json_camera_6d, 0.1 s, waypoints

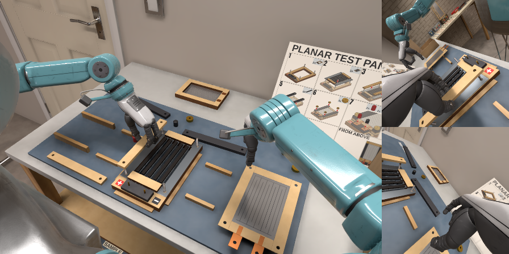R 148 58 686, 0 74 67, 14 -66 74, 36, tips 15 8 124, 21 85 125, 6 34 78. L -134 37 761, 1 74 67, -86 -33 38, 20, tips 16 -30 124, 21 -65 125, 4 -64 126. Base. Camera 614, 0 -74 -67
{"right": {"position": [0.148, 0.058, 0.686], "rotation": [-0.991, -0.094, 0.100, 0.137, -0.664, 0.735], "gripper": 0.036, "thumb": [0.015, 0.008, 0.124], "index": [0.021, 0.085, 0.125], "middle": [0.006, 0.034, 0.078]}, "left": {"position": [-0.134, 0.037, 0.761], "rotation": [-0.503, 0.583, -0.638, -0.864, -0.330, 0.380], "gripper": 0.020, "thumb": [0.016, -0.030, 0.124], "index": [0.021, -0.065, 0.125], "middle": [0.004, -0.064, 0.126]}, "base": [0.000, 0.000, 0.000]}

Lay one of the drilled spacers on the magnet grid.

{"right": {"position": [0.149, 0.059, 0.686], "rotation": [-0.990, -0.094, 0.100, 0.138, -0.664, 0.735], "gripper": 0.037, "thumb": [0.014, 0.008, 0.125], "index": [0.020, 0.085, 0.125], "middle": [0.006, 0.034, 0.078]}, "left": {"position": [-0.135, 0.042, 0.765], "rotation": [-0.509, 0.584, -0.632, -0.861, -0.335, 0.383], "gripper": 0.005, "thumb": [0.016, -0.046, 0.119], "index": [0.021, -0.055, 0.122], "middle": [0.004, -0.058, 0.123]}, "base": [0.000, -0.001, 0.000]}
